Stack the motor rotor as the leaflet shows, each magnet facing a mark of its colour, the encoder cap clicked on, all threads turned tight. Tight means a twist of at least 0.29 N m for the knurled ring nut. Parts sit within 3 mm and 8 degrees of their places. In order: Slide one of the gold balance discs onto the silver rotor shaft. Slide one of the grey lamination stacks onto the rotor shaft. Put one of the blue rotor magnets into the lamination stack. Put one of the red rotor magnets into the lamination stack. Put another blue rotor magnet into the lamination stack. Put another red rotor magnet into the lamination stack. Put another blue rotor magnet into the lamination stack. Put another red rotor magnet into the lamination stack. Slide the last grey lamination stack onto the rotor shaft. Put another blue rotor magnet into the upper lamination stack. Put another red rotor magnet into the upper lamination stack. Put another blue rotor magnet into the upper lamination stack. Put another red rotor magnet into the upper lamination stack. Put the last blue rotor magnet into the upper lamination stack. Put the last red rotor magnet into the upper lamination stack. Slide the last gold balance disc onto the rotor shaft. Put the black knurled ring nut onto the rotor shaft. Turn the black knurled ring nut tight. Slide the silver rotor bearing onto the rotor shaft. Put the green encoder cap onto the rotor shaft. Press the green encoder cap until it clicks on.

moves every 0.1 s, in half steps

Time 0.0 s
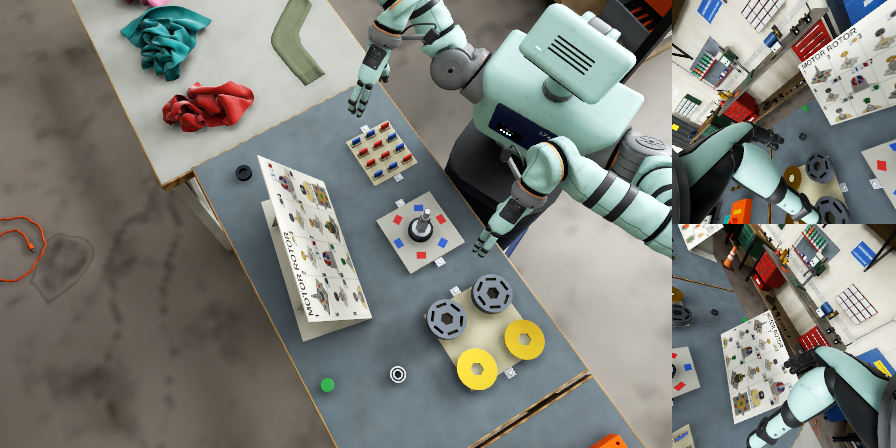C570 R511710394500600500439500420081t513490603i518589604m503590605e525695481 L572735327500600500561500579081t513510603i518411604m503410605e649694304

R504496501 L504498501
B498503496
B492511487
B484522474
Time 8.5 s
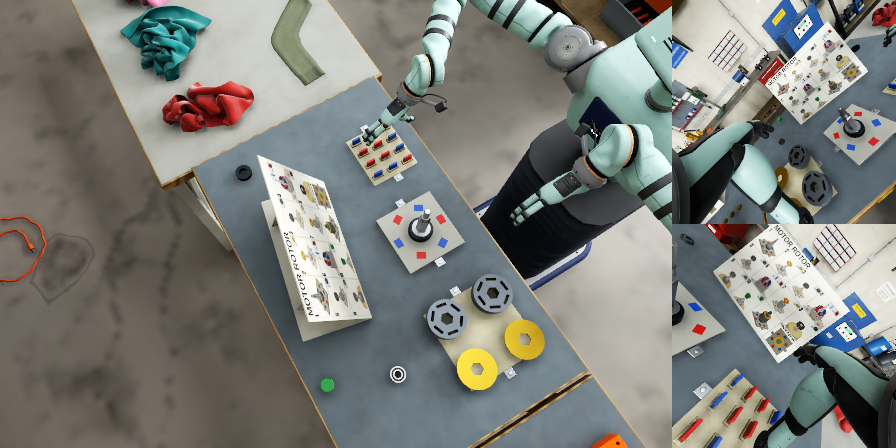C570 R526779413500600500413500451081t512469590i518610590m503610592e575732494 L599735342500600500587500550081t513531589i518390590m503389591e661694291

R499496502m500500499 L504500495500502500500t500497503i500504503m500505503
R486492506 L499512483499508502500t500496504i500505504m500506504
R472490513 L495528465499514502500t500496504m500505504
R460488518 L488548445501522502500t500497503i500504504m500504504
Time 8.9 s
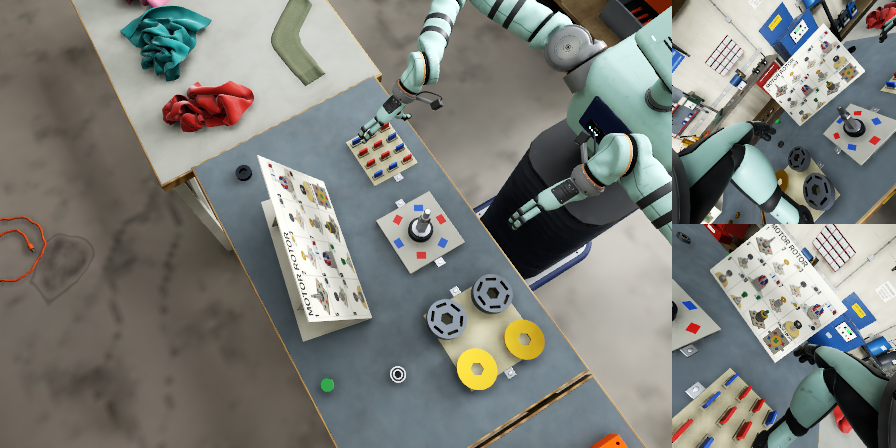C570 R523778415500600500413500451081t513469589i518610590m503610591e575732493 L598738338500600499589501545081t513528592i518394593m503394595e662699287

R457486519502498501500 L484562429501530502500t500498502i500504503m500504503
R467488516 L481572418499534502500t500498501i500504503
R480490511 L480578414499536502500t500497502
L481580412499538504500t500499500i500501500
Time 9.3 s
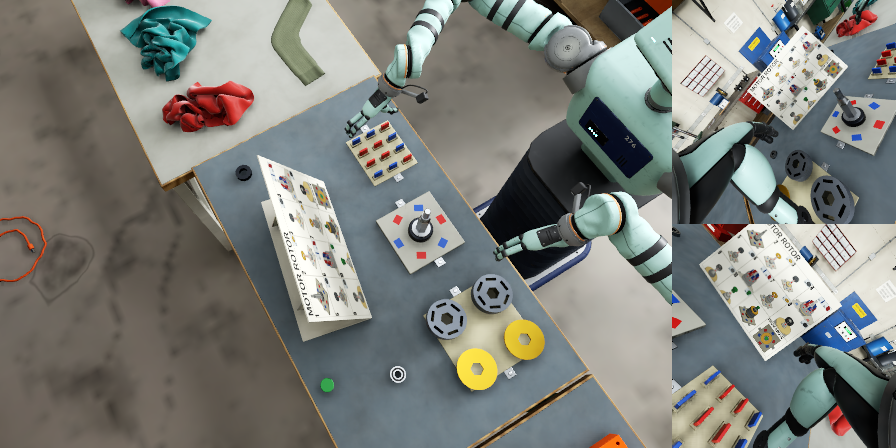C570 R515776418500600500414500450081t513469589i518610590m503610591e575733493 L593755321499600501598501521081t513525595i518399596m503398598e671720274

R501496502 L481580412499538504500t500495503i500505502m500503501
L479580411499538504500t500498501i500500501m500500501
L479580411501538504500t500496502i500502501m500501500
L477580411501538504500t500503498i500498499m500499500
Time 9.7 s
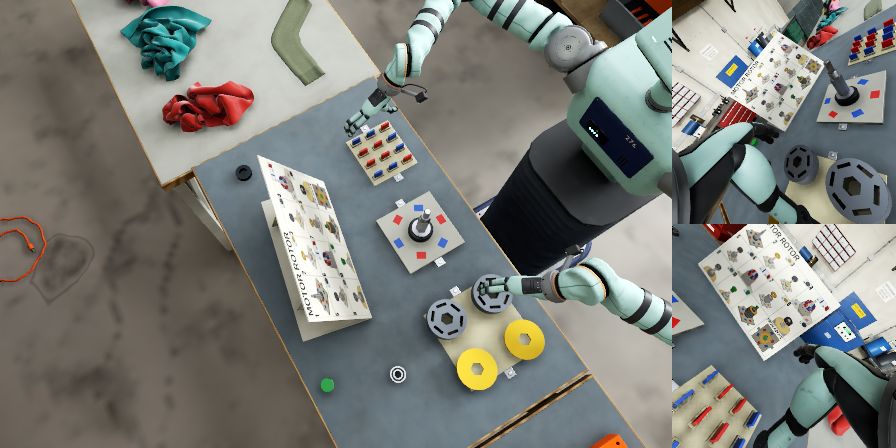C570 R514776418500600500413500450081t513469589i518610590m503610591e575733493 L588773301497600502600504492081t513521597i518400598m503399598e681737269

L477580411499538504500t500501499
L479580411497538503500
L478580413497538503500
L479576417499536504500
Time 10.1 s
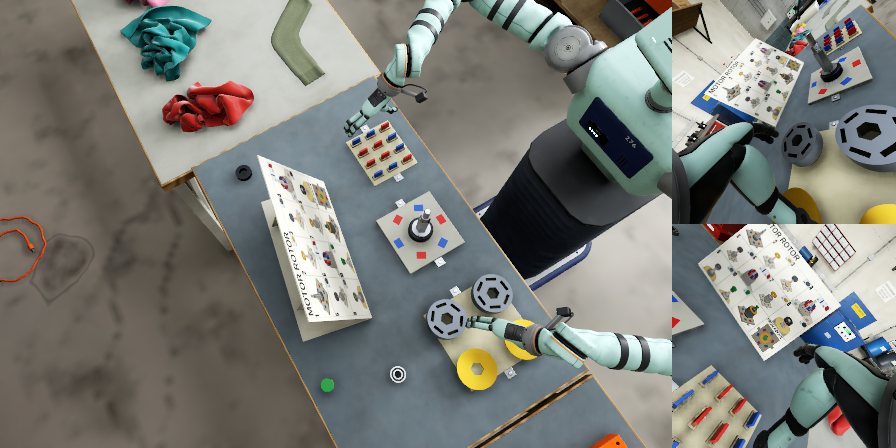C570 R514776418500600500413500450081t513469589i518610590m503610591e575733493 L583791281495600504593506464081t513522596i518399597m503398598e679750270

L480570422499534504500t500501500
L483560435497530503500
L486546453497524503500
L492532471498516501500
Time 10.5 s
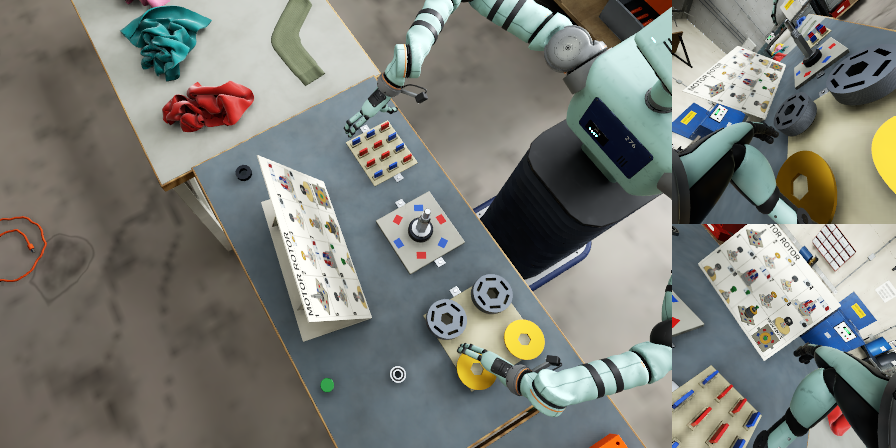C570 R514776418500600501413500450081t513469589i518610590m503610591e575733493 L579806266494600506583508445081t513523596i518399597m503398598e667760275

L497520487498510501500
hold
R502496501
L502496501
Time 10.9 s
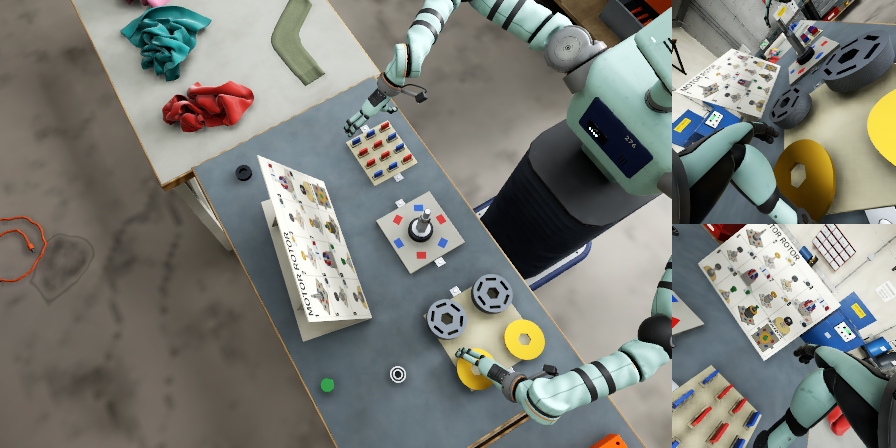C570 R514776418500600500413500450081t513469589i518610590m503610591e575733493 L578809264493600505580508441081t513523596i518399597m503398598e664761277

hold
hold
hold
hold
L504492501
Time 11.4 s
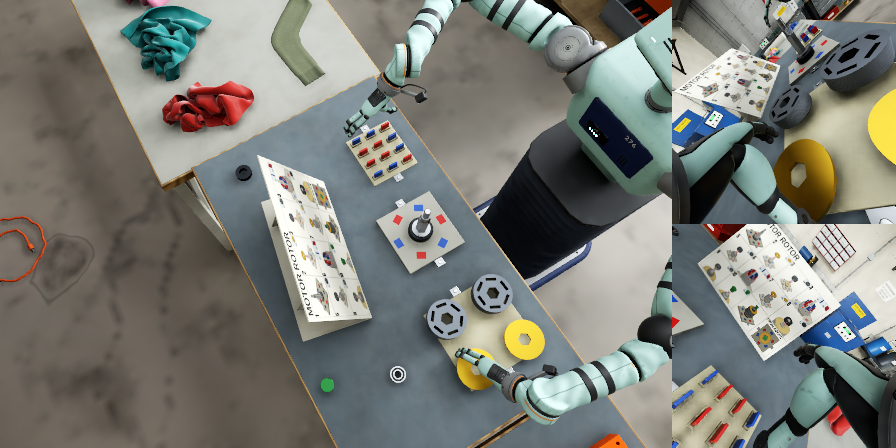C570 R514776418500600500413500450081t513469589i518610590m503610591e575733493 L578809264493600505580508441081t513523596i518399597m503398598e664761277

hold
L503494503
hold
hold
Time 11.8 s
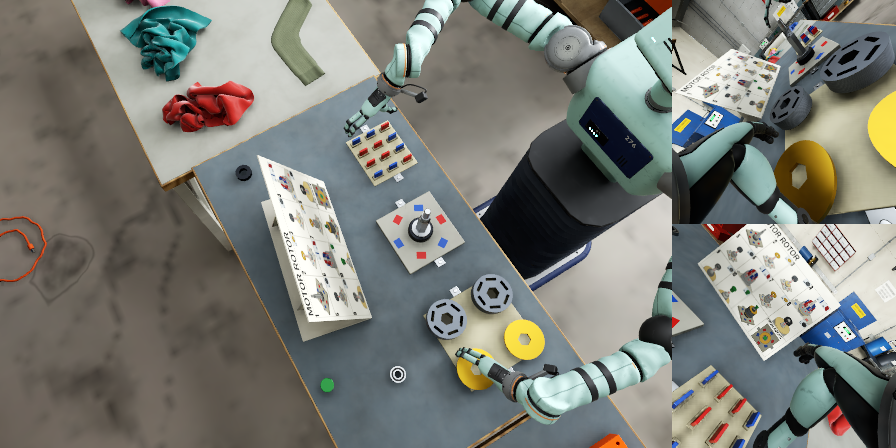C570 R514776418500600500413500450081t513469589i518610590m503610591e575733493 L578808264493600505580508441081t513523596i518399597m503398598e664761276

L502508501t500499501i500499500
L502522501t500496502i500502501m500502501
L501528502t500499501i500501501m500501501
L501530502
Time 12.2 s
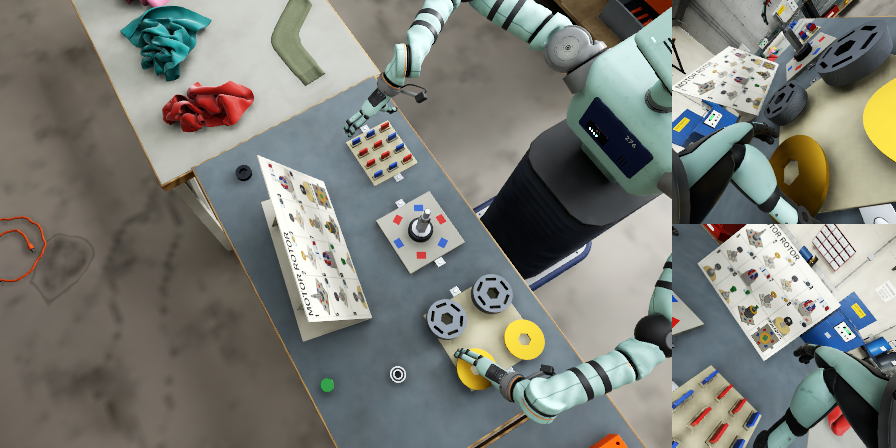C570 R514776418500600500413500450081t513469589i518610590m503610591e575733493 L578813264493600505580508441081t513521598i518400597m503399599e663763278

L501526502
L501518502
hold
hold
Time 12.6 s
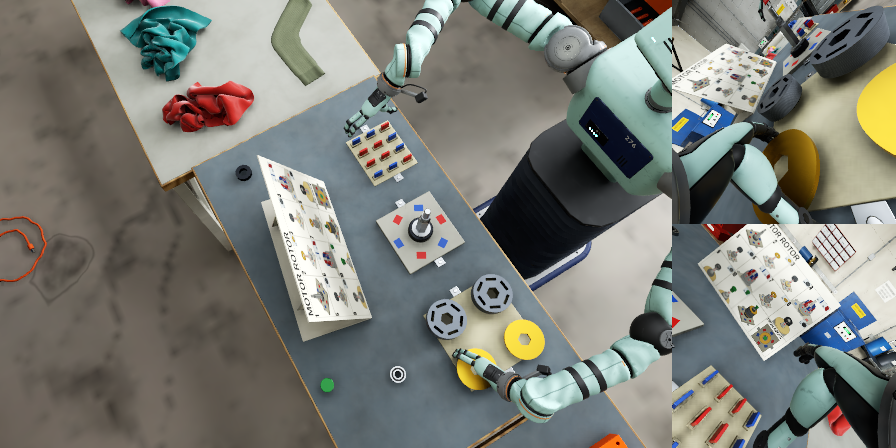C570 R514776418500600500413500450081t513469589i518610590m503610591e575733493 L578817264493600505580508441081t513522597i518400598m503399599e662766279

L504498501i500504503m500504502
Li500506504m500506504
Li500507504
Li500503501m500505503
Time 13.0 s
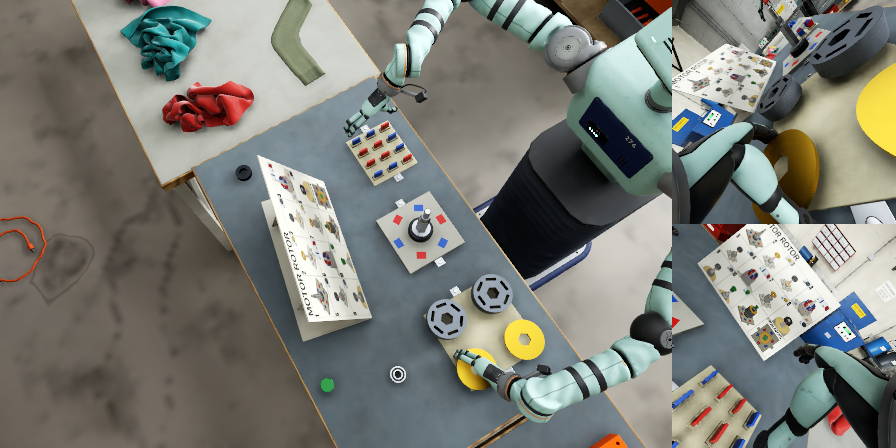C570 R514776418500600500413500450081t513469589i518610590m503610591e575733493 L578817264493600505580508441081t513522597i518403600m503405603e662766279

Lm500506503
Lm500506502
Lm500506501
Lt500498500m500502500
Lt500494503i500504502m500503501
Lt500489504i500507502m500505501
L502498501t500488505i500509503m500507501
